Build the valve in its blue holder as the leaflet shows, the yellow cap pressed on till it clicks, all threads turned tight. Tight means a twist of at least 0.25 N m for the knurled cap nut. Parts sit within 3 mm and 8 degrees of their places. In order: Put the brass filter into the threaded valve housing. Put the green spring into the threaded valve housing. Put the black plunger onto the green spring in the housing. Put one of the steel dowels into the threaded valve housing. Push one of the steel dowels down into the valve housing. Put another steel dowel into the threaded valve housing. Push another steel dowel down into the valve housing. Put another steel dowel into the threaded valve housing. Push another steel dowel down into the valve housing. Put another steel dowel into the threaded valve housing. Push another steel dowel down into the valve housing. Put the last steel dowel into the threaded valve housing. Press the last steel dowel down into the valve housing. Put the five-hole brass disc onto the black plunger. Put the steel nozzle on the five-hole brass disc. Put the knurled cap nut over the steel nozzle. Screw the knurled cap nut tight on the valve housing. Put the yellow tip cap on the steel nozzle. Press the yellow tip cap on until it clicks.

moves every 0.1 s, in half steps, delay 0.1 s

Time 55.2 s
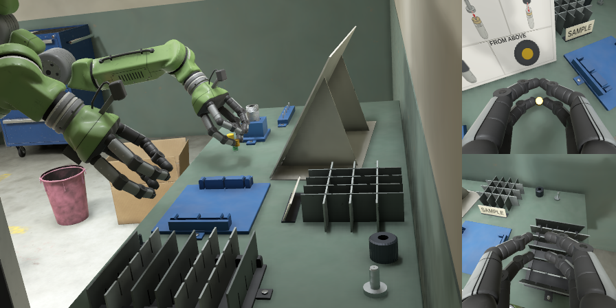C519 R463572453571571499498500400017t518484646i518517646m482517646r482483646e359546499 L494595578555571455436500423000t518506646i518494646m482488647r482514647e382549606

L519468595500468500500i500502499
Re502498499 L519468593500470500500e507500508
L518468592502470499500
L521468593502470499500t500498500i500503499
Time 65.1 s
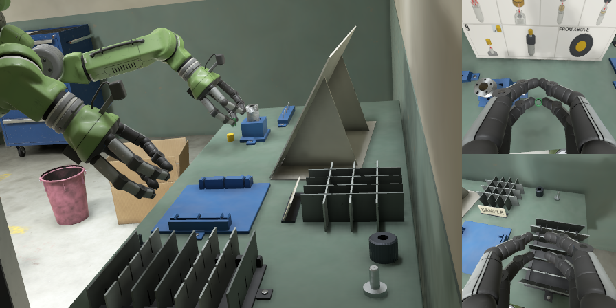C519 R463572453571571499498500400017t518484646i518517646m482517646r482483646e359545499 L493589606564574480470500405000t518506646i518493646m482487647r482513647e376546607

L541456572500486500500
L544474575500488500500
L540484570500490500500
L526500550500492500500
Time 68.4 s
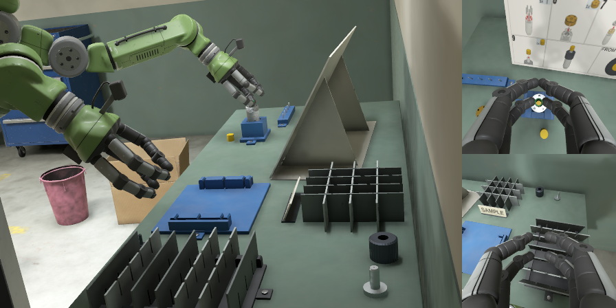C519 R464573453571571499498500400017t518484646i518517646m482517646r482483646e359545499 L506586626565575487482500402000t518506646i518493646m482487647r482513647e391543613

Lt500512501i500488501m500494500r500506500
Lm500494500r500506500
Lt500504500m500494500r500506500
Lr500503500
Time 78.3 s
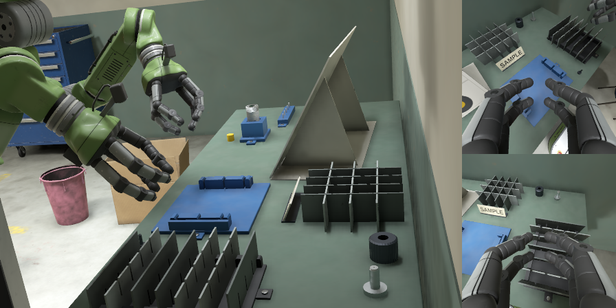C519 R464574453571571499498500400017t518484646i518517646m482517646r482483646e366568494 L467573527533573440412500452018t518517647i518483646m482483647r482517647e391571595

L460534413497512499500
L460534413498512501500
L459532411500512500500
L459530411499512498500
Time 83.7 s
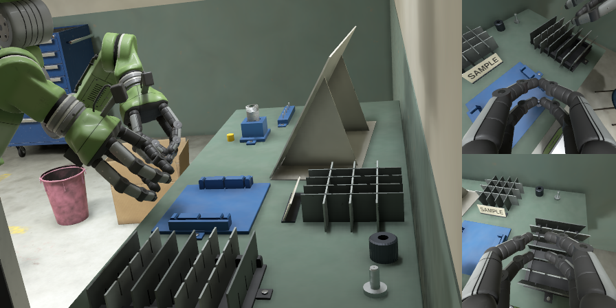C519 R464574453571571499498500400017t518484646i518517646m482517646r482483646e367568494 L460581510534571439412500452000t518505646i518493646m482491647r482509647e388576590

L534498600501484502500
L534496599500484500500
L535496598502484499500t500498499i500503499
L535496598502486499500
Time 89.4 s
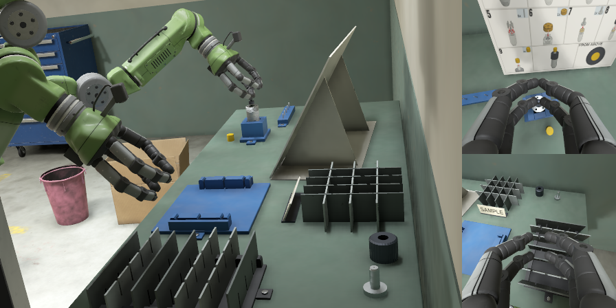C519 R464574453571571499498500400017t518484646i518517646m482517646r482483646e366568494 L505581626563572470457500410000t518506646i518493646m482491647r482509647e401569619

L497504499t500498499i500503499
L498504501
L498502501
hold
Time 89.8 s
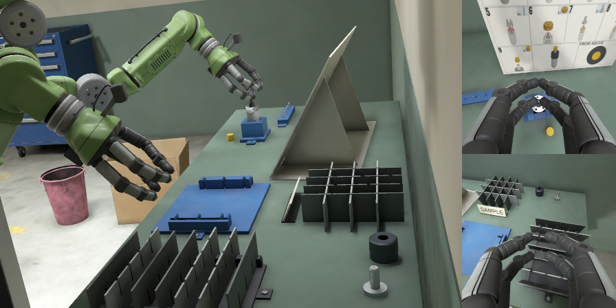C519 R464574453571571499498500400017t518484646i518517646m482517646r482483646e367568494 L505583626563572470457500410000t518505646i518492646m482491647r482509647e400570619

L497500499
hold
hold
Lt500497499i500504498
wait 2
Lt500501499i500501499m500503498r500496498
Lt500507500i500495500m500498499r500502499
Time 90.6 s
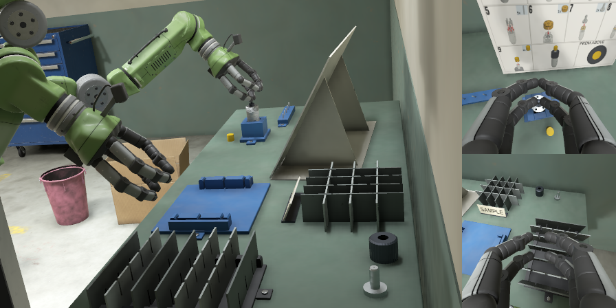C519 R464574453571571499498500400017t518484646i518517646m482517646r482483646e367568494 L505583626563572470457500410000t518505646i518492646m482491647r482509647e400570619

Lt500510501i500493501m500494500r500506500
Lt500508501i500493501m500494500r500507500
Lr500505500
hold
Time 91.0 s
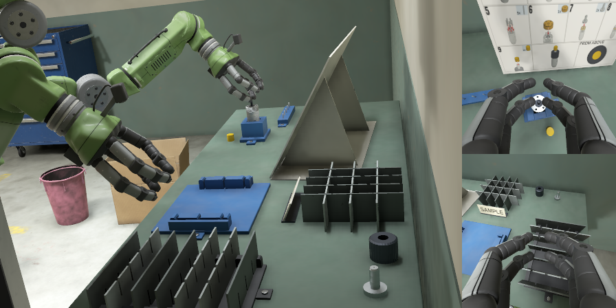C519 R464574453571571499498500400017t518484646i518517646m482517646r482483646e367568494 L505583626563572470457500410013t518515647i518486646m482486647r482514647e400570619

hold
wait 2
L501484502t500498500i500501500m500502500r500498500
L505472509500498500500t500495498i500507498m500507498r500493498
L516486526500492496500t500498500i500502500m500502500r500498500
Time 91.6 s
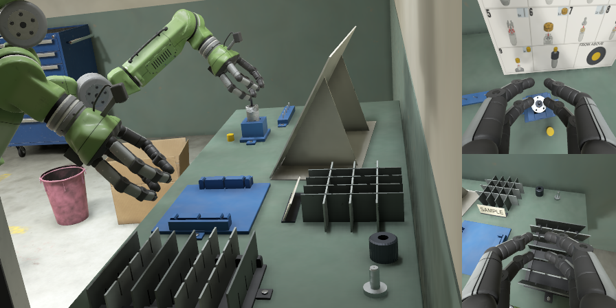C519 R464574453571571499498500400017t518484646i518517646m482517646r482483646e367568494 L506581626563572470457500410013t518514647i518485646m482485647r482515647e401569619

L531508542498484490500t500497499i500503499m500504499r500496499
L540526553497478486500t500494498i500508497m500508497r500492497
L544536560497472482500t500500501i500499501m500499501r500500501
L543540563497470482500t500502501
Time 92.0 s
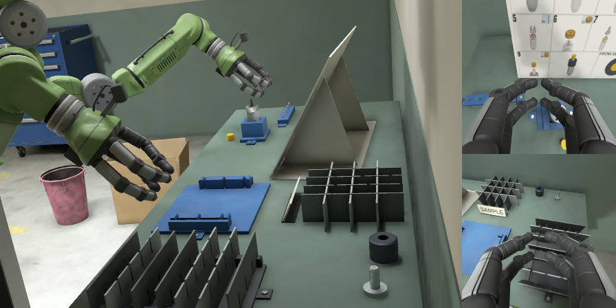C519 R464574453571571499498500400017t518484646i518517646m482517646r482483646e367568494 L514584636571566478469501405001t518509645i518492644m482492645r482508645e403570621

L542540559497472482500
L540540555497472482500
L534540549498474484500r500501500
L524536534498484490500
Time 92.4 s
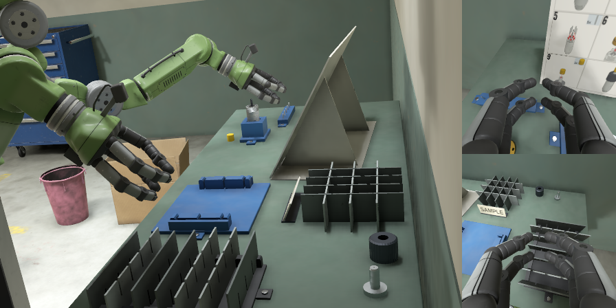C519 R464574453571571499498500400017t518484646i518517646m482517646r482483646e366568494 L524593649582556491489500401008t518512646i518488647m482488647r482512647e404575622

L512530519500492494500
L504514509
hold
L497498499
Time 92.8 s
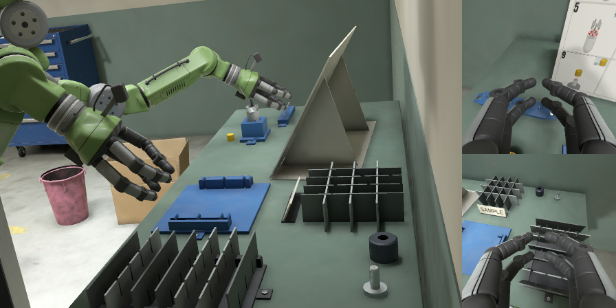C519 R464574453571571499498500400017t518484646i518517646m482517646r482483646e366568494 L527598653585553496495500400008t518512646i518488647m482487647r482512647e405578623

hold
hold
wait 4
L495506498
L493514498498498501500
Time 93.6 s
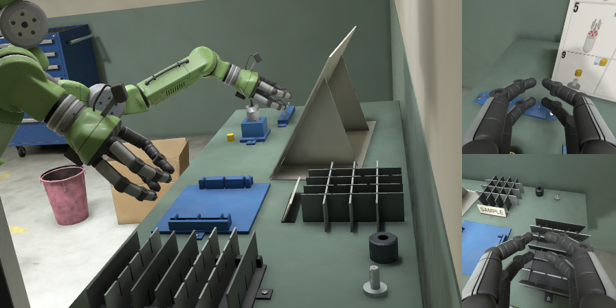C519 R464574453571571499498500400017t518484646i518517646m482517646r482483646e366568494 L527598653585553496495500400008t518512646i518488647m482487647r482512647e405578623

L496516500
L497514499500500500500
L497514499
L497512499
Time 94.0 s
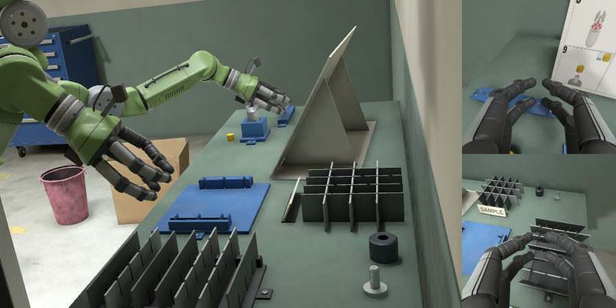C519 R464574453571571499498500400017t518484646i518517646m482517646r482483646e366568494 L526601652585553496496500400008t518512646i518488647m482487647r482512647e404579623

L498506501
L498502501
hold
hold
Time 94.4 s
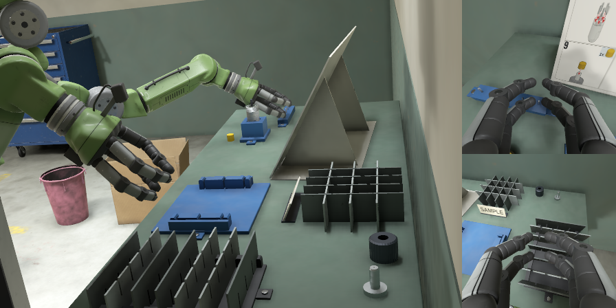C519 R464574453571571499498500400017t518484646i518517646m482517646r482483646e366568494 L526603652585553496495500400008t518512646i518488647m482487647r482512647e403580622

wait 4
Lt500495500i500505500m500506500r500495500
hold
Lt500495500i500506500m500506500r500495500
Lm500503499
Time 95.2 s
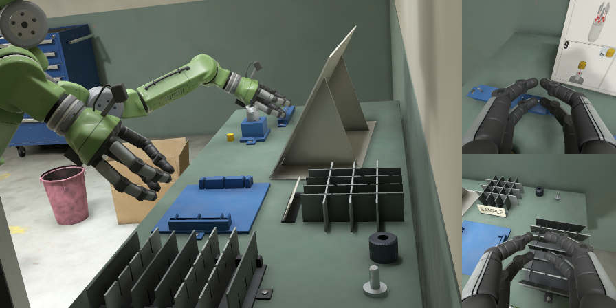C519 R464574453571571499498500400017t518484646i518517646m482517646r482483646e366568494 L526604652584553496495500400000t518508646i518491647m482491647r482509647e403580622

L497492499t500498499i500504498m500505498r500495498
L497480499
L497468499500498500500m500505498
L497464499500492500500t500499499r500496498
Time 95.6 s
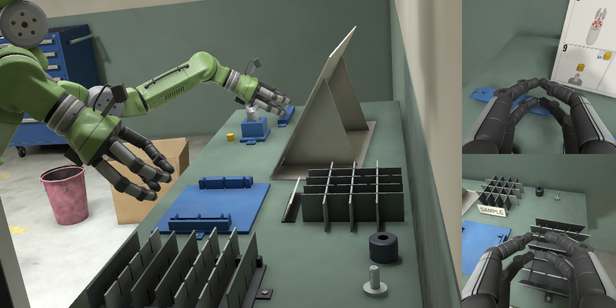C519 R464574453571571499498500400017t518484646i518517646m482517646r482483646e366568494 L526601652585553496496500400000t518507646i518493646m482492647r482508647e404579622

L495458493500484500500
L487452483500474500500
L479450474500466500500
L472454466500464500500
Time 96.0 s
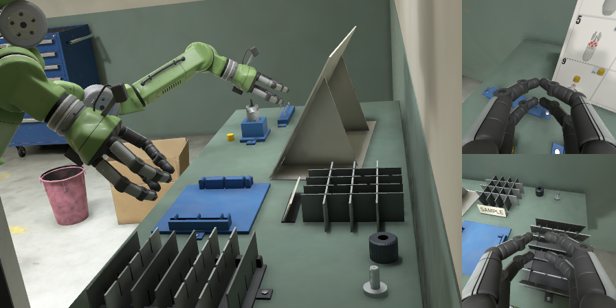C519 R464574453571571499498500400017t518484646i518517646m482517646r482483646e366568494 L524592650584554509511500401000t518507646i518494646m482492647r482508647e402577619

L467460459502464499500
L465466458502462499500
L464468456500462500500
L463472454500462500500
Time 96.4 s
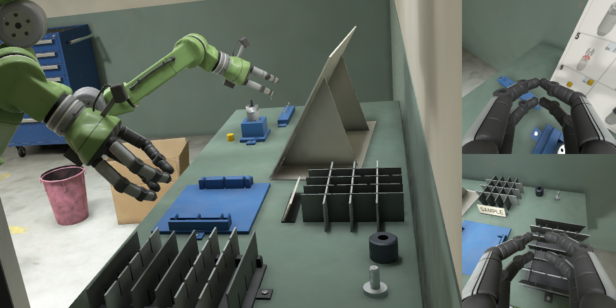C519 R464574453571571499498500400017t518484646i518517646m482517646r482483646e366568494 L517583642578553532538500407000t518507646i518494646m482492647r482508647e397577611

L463474454500462500500
L464478456500464500500
L466486462500468500500
L473498470500476500500
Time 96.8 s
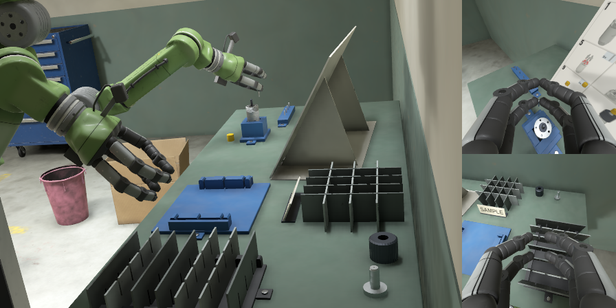C519 R464574453571571499498500400017t518484646i518517646m482517646r482483646e367568494 L509578633567552552561500421000t518507646i518494646m482492647r482508647e396576605

L482510481499484503500
L491520493
L497520499
L498510501500500500500
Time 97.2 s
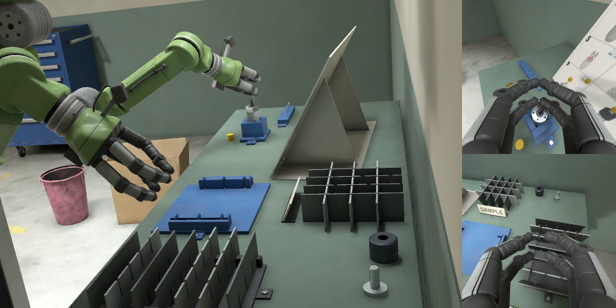C519 R464574453571571499498500400017t518484646i518517646m482517646r482483646e366568494 L505581630561553558569500428000t518507646i518494646m482492647r482508647e396576603

hold
hold
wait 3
L500500504
L500502504
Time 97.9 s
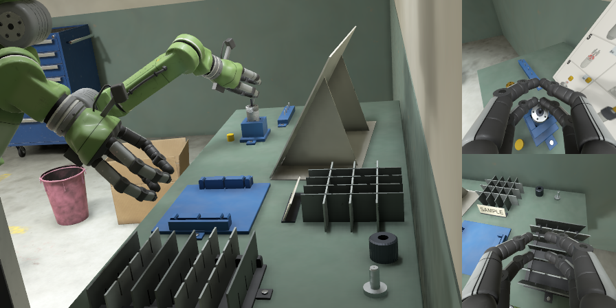C519 R464574453571571499498500400017t518484646i518517646m482517646r482483646e366568494 L505581630561553558569500428000t518507646i518494646m482492647r482508647e396576603

L499504503
hold
L498502501
L498502501
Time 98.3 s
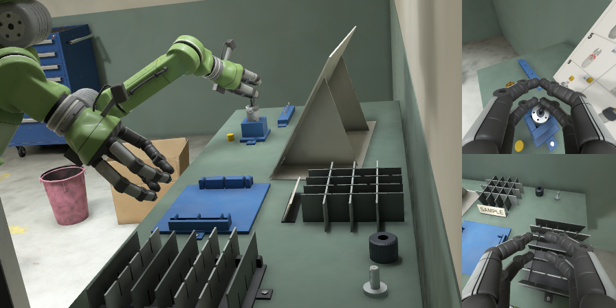C519 R464574453571571499498500400017t518484646i518517646m482517646r482483646e366568494 L506582630561553558569500428000t518507646i518494646m482492647r482508647e396576603

L498502501
L498502501
hold
hold
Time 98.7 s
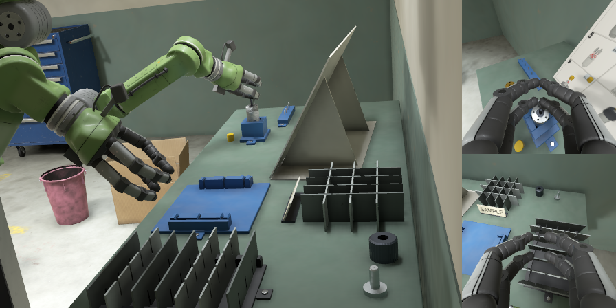C519 R464574453571571499498500400017t518484646i518517646m482517646r482483646e366568494 L506583630561553558569500428000t518507646i518494646m482492647r482508647e395576603

hold
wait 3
Li500501499m500504498r500497498
Lt500502500i500498500m500500499r500500499
Lt500504501i500495501m500497500r500503500
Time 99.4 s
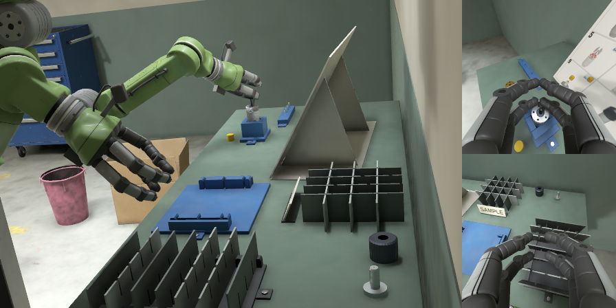C519 R464574453571571499498500400017t518484646i518517646m482517646r482483646e366568494 L506583630561553558569500428000t518507646i518493646m482492647r482509646e395576603

Lt500505501i500495501m500495500r500504500
hold
hold
hold
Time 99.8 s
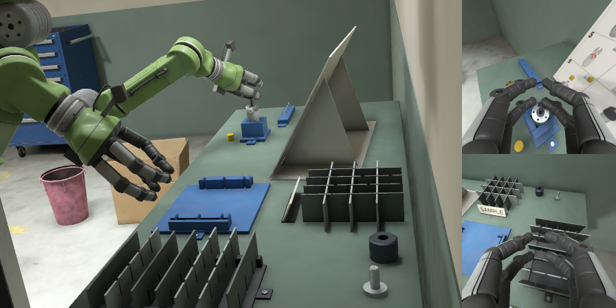C519 R464574453571571499498500400017t518484646i518517646m482517646r482483646e366568494 L506583630561553558569500428008t518512647i518488647m482488647r482512646e395576603

hold
L498492501500508500500
L498484501500516500500
L496484501500524500500
L497486503500530500500
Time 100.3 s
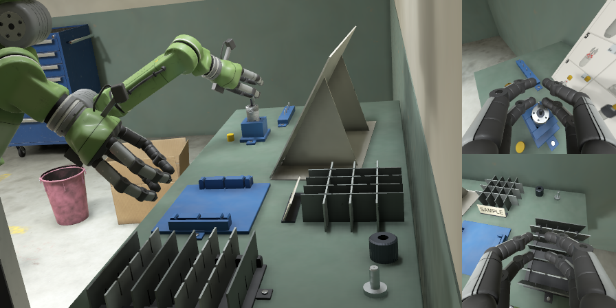C519 R464574453571571499498500400017t518484646i518517646m482517646r482483646e366568494 L506581630565553555565500424008t518512647i518488647m482487647r482513646e394577604

L497488503499530498500
L496490501499526498500
L498494501500516500500
hold
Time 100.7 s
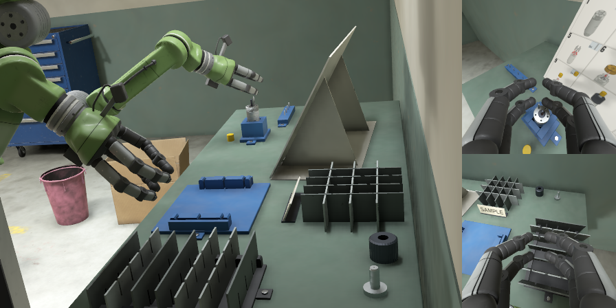C519 R464573453571571499498500400017t518484646i518517646m482517646r482483646e367568494 L506579630575553540547500412008t518512647i518488647m482487647r482513646e388577606

hold
L498498501
hold
hold
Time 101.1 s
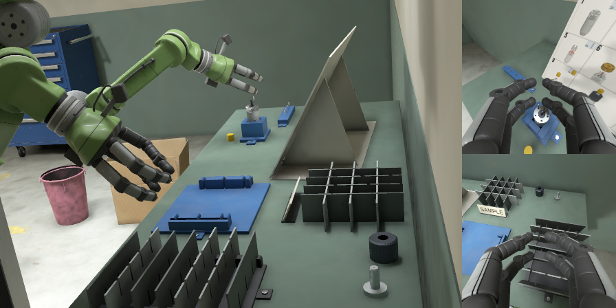C519 R464574453571571499498500400017t518484646i518517646m482517646r482483646e367568494 L506579630576553538545500411008t518512647i518488647m482487647r482513646e388577606

hold
hold
L501500491510506505500
L505502481518514508500
L504506481518514508500
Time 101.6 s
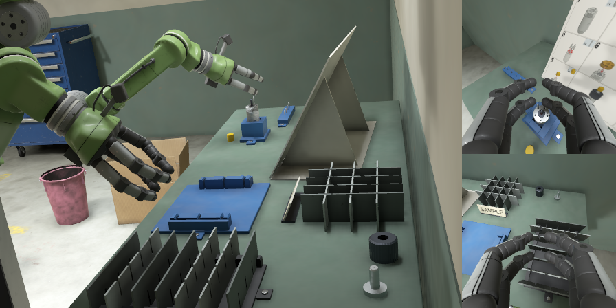C519 R464574453571571499498500400017t518484646i518517646m482517646r482483646e367568494 L506579629576553538542506409008t518512647i518488647m482487647r482513646e388577606

L502506489516510507500
L500504494508506505500
hold
hold
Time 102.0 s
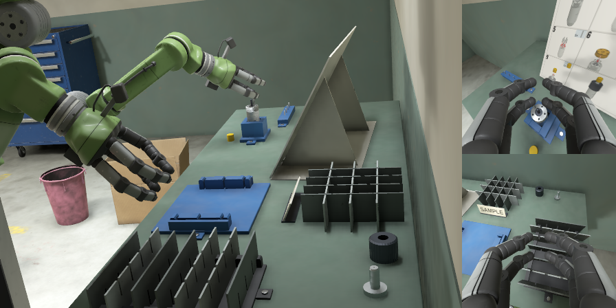C519 R464574453571571499498500400017t518484646i518517646m482517646r482483646e367568494 L507580626576553538535516408008t518512647i518488647m482487647r482513646e389578605

hold
L499500503
L499502503
L498504501
L498504501
L498506501
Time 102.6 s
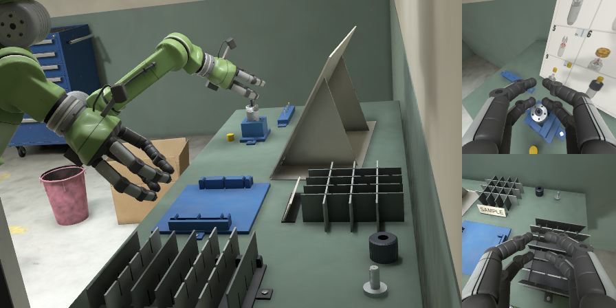C519 R464574453571571499498500400017t518484646i518517646m482517646r482483646e367568494 L507581626576553538535516408008t518512647i518488647m482487647r482513646e389578605

L498508501
L498510501
L498512501
L498510501
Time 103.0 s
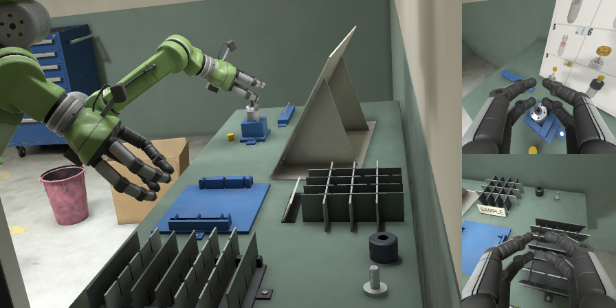C519 R464574453571571499498500400017t518484646i518517646m482517646r482483646e367568494 L507582626576553538535516408008t518512647i518488647m482487647r482513646e388578605

hold
hold
hold
hold
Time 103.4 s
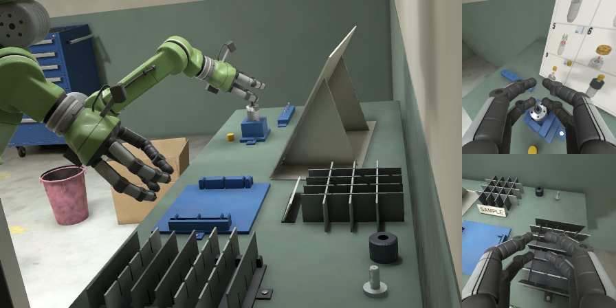C519 R464574453571571499498500400017t518484646i518517646m482517646r482483646e367568494 L507582626576553538535516408008t518512647i518488647m482488646r482513646e388578605

L499512503
L499516503
L499518503
L499520503
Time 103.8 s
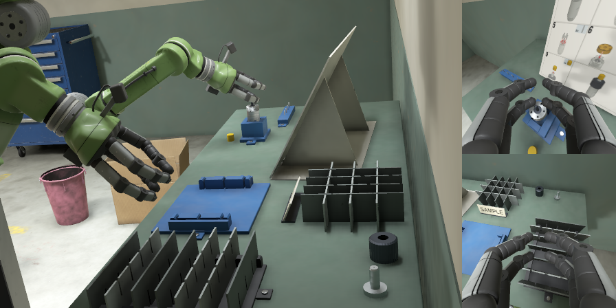C519 R464574453571571499498500400017t518484646i518517646m482517646r482483646e367568494 L507583626576552538535516408008t518512647i518488647m482488646r482513646e388579605

L501524502
L501524502m500500501
L501528502
L499528503
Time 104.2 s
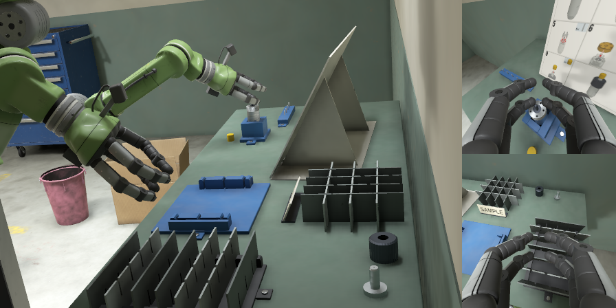C519 R464574452571571499498500400017t518484646i518517646m482517646r482483646e367568494 L507584626576552538535516408008t518512647i518488647m482487646r482513646e388579605

hold
hold
hold
L501506502m500501502
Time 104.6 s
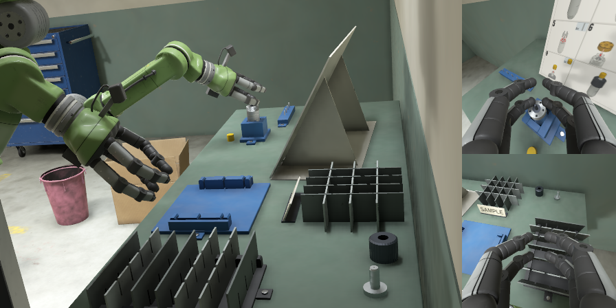C519 R463573452571571499498500400017t518484646i518517646m482517646r482483646e367568494 L507585626577551538535516408008t518512647i518488647m482487646r482513646e387579605

L503486507
L515470528496504500500m500501501
L526462552492508497500
L533492569490510495500m500500499
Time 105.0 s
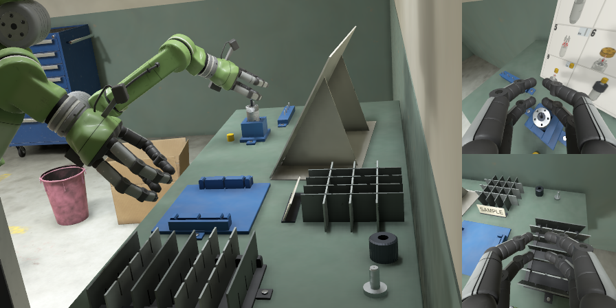C519 R464574453571571499498500400017t518484646i518517646m482517646r482483646e367568494 L510581630577553536533514407008t518512647i518488647m482488648r482513646e390578606

L539526579490510495500
L545544583490510495500
L544546582490510495500
L542548576490510495500
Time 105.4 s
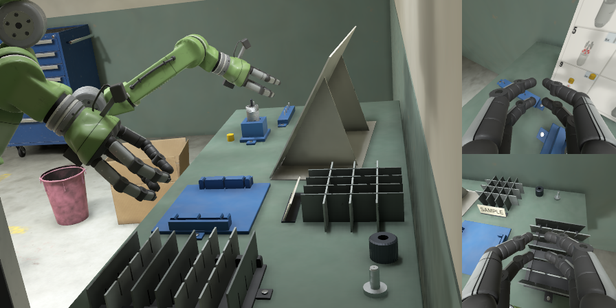C519 R464573453571571499498500400017t518484646i518517646m482517646r482483646e366568494 L520587647581554525526506404008t518512647i518488647m482488647r482513646e397577612

L537546567492508495500
L524540551494506496500
L511534528
L504520511
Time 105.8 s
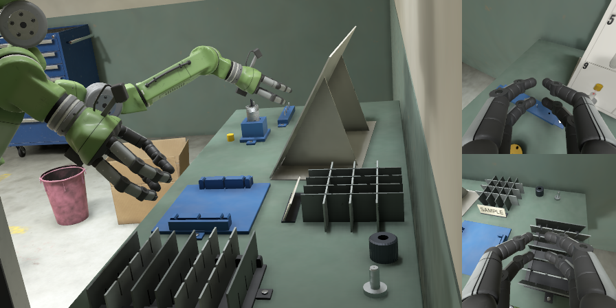C519 R464573453571571499498500400017t518484646i518517646m482517646r482483646e366568494 L527596660583553518521500402008t518512647i518488647m482488647r482513646e404576620

hold
hold
hold
hold
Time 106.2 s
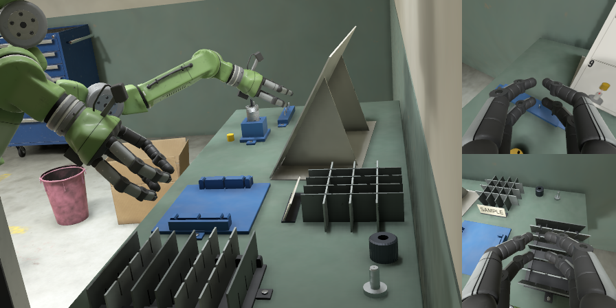C519 R464574453571571499498500400017t518484646i518517646m482517646r482483646e366568494 L528598660583553518521500402008t518512647i518488647m482488647r482513646e405577621

hold
hold
L497498499
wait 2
L499506498
L499514498
L499518498
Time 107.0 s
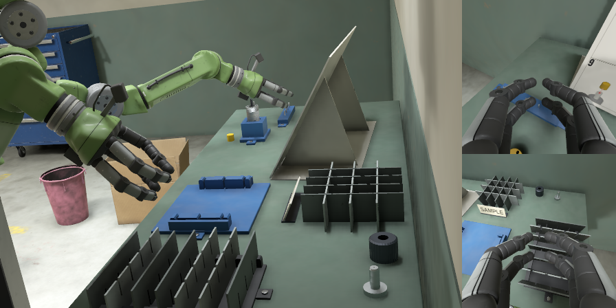C519 R464573453571571499498500400017t518484646i518517646m482517646r482483646e366568494 L528599660583553518521500402008t518512647i518488647m482488647r482513646e405577621

L499516498
L497512499
L498508501
L498506501
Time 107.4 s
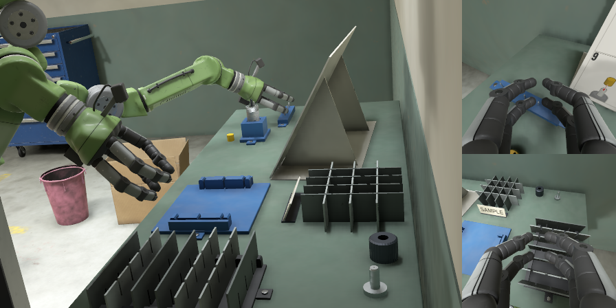C519 R464574453571571499498500400017t518484646i518517646m482517646r482483646e366568494 L528603660583553518521500402008t518512647i518488647m482488647r482513646e404578620

L497504499
L497502499
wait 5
Lt500494500i500506500m500506500r500495500
hold
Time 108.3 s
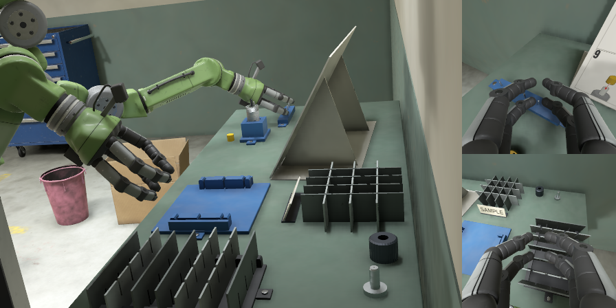C519 R464574453571571499498500400017t518484646i518517646m482517646r482483646e366568494 L528604660583553518521500402008t518512647i518488647m482488647r482513646e404578620

Lt500494500i500506500m500506500
Lt500496499i500505499m500505499r500495500
L498492501i500504498m500505498r500496499
L498480501t500497498i500505497m500505497r500496498
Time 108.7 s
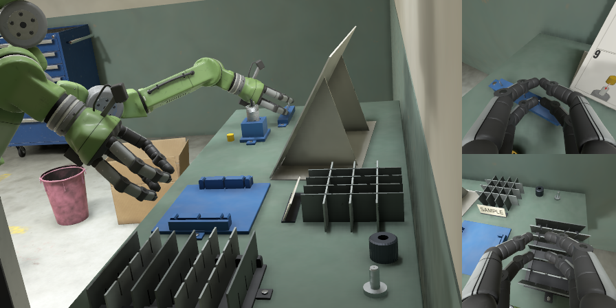C519 R464574453571571499498500400017t518484646i518517646m482517646r482483646e366568494 L528604660583553518521500402000t518507647i518493647m482492648r482509647e404578620

L497466499500502500500m500505497
L497458497500506500500
L489450489500516500500r500496498
L475442473498526501500
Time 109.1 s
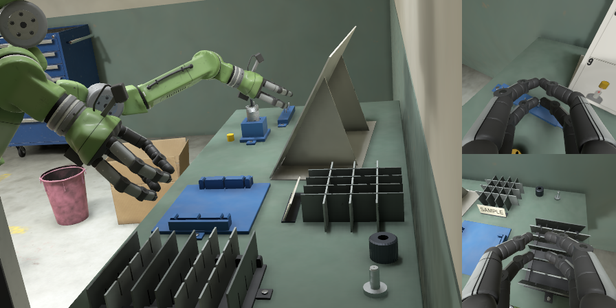C519 R464574453571571499498500400017t518484646i518517646m482517646r482483646e366568494 L528598660583553516519500402000t518506646i518494646m482493647r482509647e405577621

L460442457498532501500
L451446444500536500500e474500495
L445456435500536500500e472504494
L444462433500536500500e474502493
